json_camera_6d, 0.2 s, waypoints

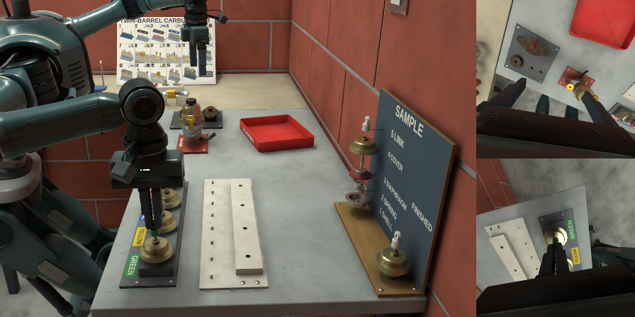R -143 104 759, 1 91 42, -100 2 -2, 4. L -120 -274 1339, 0 91 41, 30 39 -87, 110. Base. Camera 504, 0 -91 -41
{"right": {"position": [-0.143, 0.104, 0.759], "rotation": [0.032, 0.417, -0.908, -0.999, 0.023, -0.024], "gripper": 0.004}, "left": {"position": [-0.120, -0.274, 1.339], "rotation": [0.955, -0.120, 0.271, 0.296, 0.392, -0.871], "gripper": 0.110}, "base": [0.000, 0.000, 0.000]}

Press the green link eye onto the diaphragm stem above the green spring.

{"right": {"position": [-0.143, 0.109, 0.762], "rotation": [0.042, 0.415, -0.909, -0.999, 0.026, -0.034], "gripper": 0.000}, "left": {"position": [-0.120, -0.273, 1.339], "rotation": [0.955, -0.119, 0.271, 0.296, 0.392, -0.871], "gripper": 0.110}, "base": [0.000, 0.000, 0.000]}
